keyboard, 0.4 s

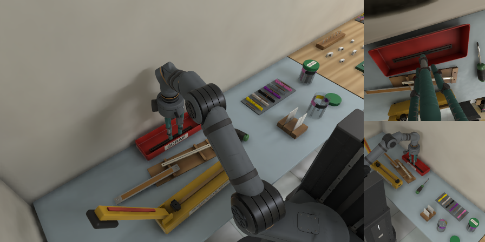R -66 857 697, 0 100 0, 43 0 90, 38. Base. Camera 924, -3 75 66, 100 4 0

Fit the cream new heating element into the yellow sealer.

> d42 f6 s65 e7 z8
